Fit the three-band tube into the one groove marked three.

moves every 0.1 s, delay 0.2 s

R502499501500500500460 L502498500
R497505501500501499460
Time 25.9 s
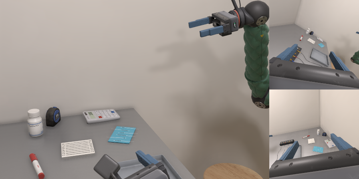C518 R548528503403523489486487598110e650613572 L486574362463517591587472541110e596587226

R489514501499502496460
R480524501498503494460
R473533501498504492460
R470538502498504490477
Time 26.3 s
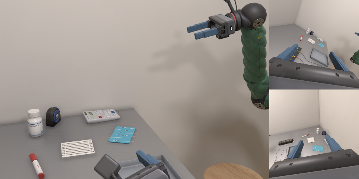C518 R542535503404528492488489599057e648615570 L486574362463517591587472541110e596587226

R469539502498504490500
R470539502498504491500
R472539502499505491500
R472540502499505490500
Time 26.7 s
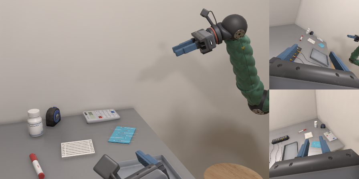C518 R528552504409541496493493599034e643619565 L486574362463517591587472541110e596587226

R471540501498504490500
R472540502498504491500
R472542501498504491500
R475541502498504491500
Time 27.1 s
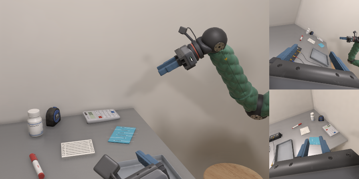C518 R515571504416554501498496600034e637623560 L486574362463517591587472541110e596587226

R475543501498505491500
R476544501498505490500
R478542501498504491500
R478544501498504491500e487510483
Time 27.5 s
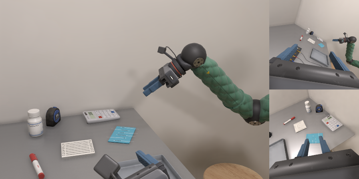C518 R503590504425566505505499600034e632627554 L486574362463517591587472541110e596587226

R480545501499504491500e486511481
R482541501499503493500
R486536501499502496500
R490527501
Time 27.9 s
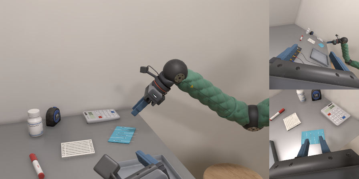C518 R493609504434575507510500599034e628631547 L486574362463517591587472541110e596587226

R494519501
R497510501
R499504500
R500501500
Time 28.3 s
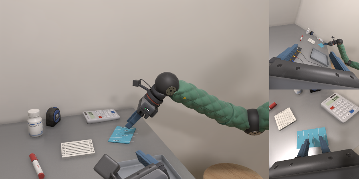C518 R490619504435576507511500599034e629634545 L486574362463517591587472541110e596587226

hold
hold
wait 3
R502497501
hold
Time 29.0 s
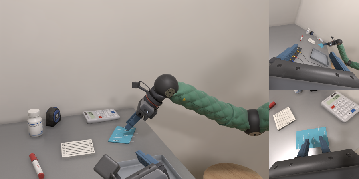C518 R489620504435576507511500599034e629634545 L486574362463517591587472541110e596587226

hold
hold
R500502499500500500475
R498506498
R498508498
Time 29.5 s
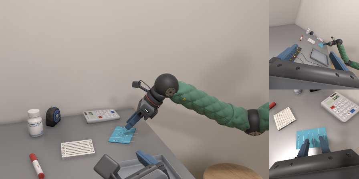C518 R490619504435576507511500599034e629634545 L486574362463517591587472541110e596587226

R499508498
R501506499
R501505500
R501503501
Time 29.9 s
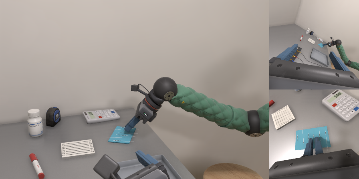C518 R489623503435576507511500599008e629636544 L486574362463517591587472541110e596587226

R501502501
hold
hold
R501500501500500500497
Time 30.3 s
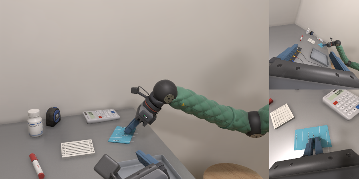C518 R489625503435576507511500599008e630636544 L486574362463517591587472541110e596587226

hold
hold
R501500501500500500497
hold
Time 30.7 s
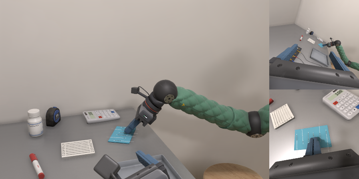C518 R489625503435576507511500599001e630636544 L486574362463517591587472541110e596587226

hold
R502497501
R502490501
R501486500
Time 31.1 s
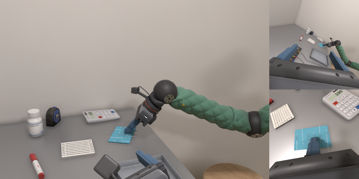C518 R489625503435576507511500599000e630636544 L486574362463517591587472541110e596587226

R501488500
R501492500
hold
hold
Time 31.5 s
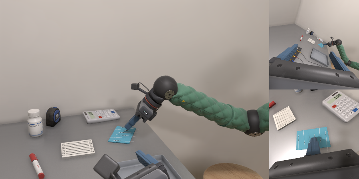C518 R489620504435576507511500599000e628634545 L486574362463517591587472541110e596587226

R501498500
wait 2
R501501501500498500510
R501504502500497500509
R501507503500497500500
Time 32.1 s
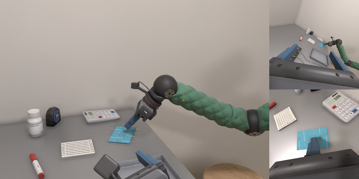C518 R489621503435576506510500600000e629634545 L486574362463517591587472541110e596587226

R501507502
R502506501
R502505501
R501503501
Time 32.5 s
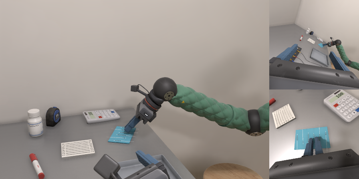C518 R489624504435576505507500600008e630635545 L486574362463517591587472541110e596587226

R501501501
hold
hold
R501500500500500500497
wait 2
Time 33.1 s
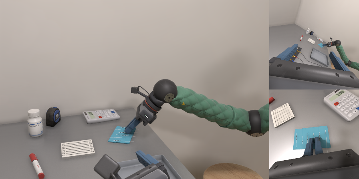C518 R489625504435576505507500600008e631635545 L486574362463517591587472541110e596587226

R501500501
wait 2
R501493501
R501487501
R501486500
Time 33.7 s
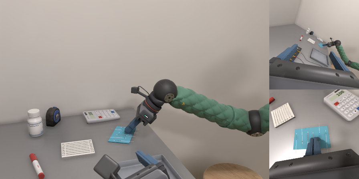C518 R489624504435576505507500600001e630635545 L486574362463517591587472541110e596587226

R501490500
R501494500
hold
hold
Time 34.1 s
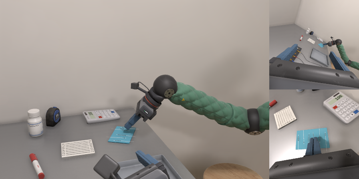C518 R489620504435576505507500600001e629633546 L486574362463517591587472541110e596587226

R492495493500497500500
R481491484500494500500
R471490475500492500500e468494481
R464491470500491500500
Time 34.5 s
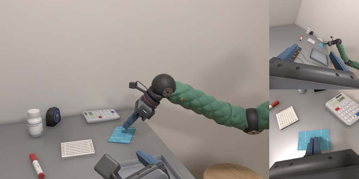C518 R484619501435576502502500600001e625632544 L486574362463517591587472541110e596587226

R460492466500491501500
R460493467500491501500
R460496467499491500500
R462499468499491500500
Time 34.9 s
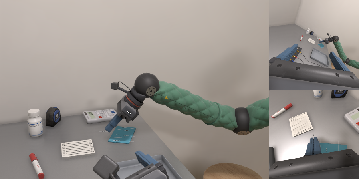C518 R467616486435576493489499599001e609627534 L486574362463517591587472541110e596586226

R465502470500491501500
R469505474500492501500
R477508481e481497476
R485509487 L502498501
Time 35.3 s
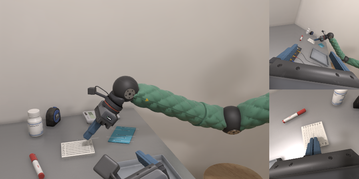C518 R451618473437576484476500597001e596622524 L486574362463517591587472541110e596586226

R493510493
R499507500
R502505501
R502502501
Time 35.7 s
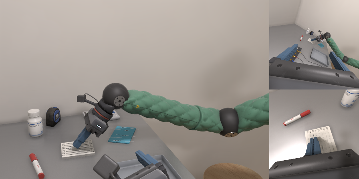C518 R446622469437576484475500597001e593622520 L486574362463517591587472541110e596586226

hold
R501499500
L502498500
hold
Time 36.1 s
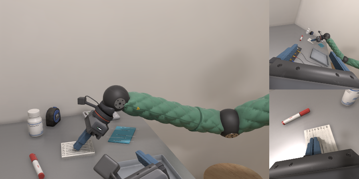C518 R447623469437576484475500597001e594623520 L486574362463517591587472541110e596586226

R501498501
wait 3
R501498500500500500509
hold
hold
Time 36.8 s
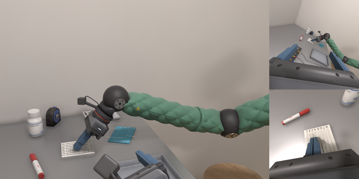C518 R447623469437576484475500597005e594623520 L486574362463517591587472541110e596586226

hold
R502495501500499500510
R503489501
R506479502500500500540
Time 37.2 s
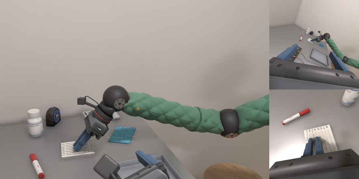C518 R447623469437576484475500597020e593623520 L486574362463517591587472541110e596586226

R512467503
R519461505500500499500
R524460506500500498500
R523468506501500498500e499492507
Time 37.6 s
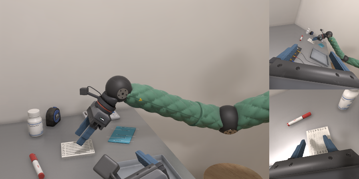C518 R451611471437576484475500597060e593619524 L486574362463517591587472541110e596586226

R518479505
R511489503500499499500
R505495502
hold
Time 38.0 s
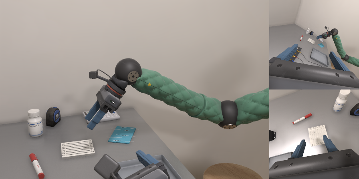C518 R459601473439578484474500597060e594617528 L486574362463517591587472541110e596586226

R501498500
hold
hold
hold
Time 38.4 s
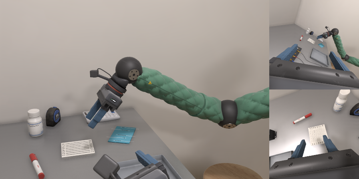C518 R459601473439578484474500597060e594616528 L486574362463517591587472541110e596586226

hold
hold
hold
hold
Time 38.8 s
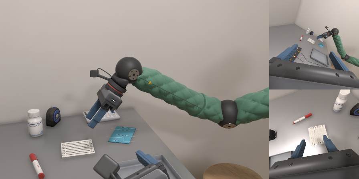C518 R459601473439578484474500597060e594616528 L486574362463517591587472541110e596586226

done
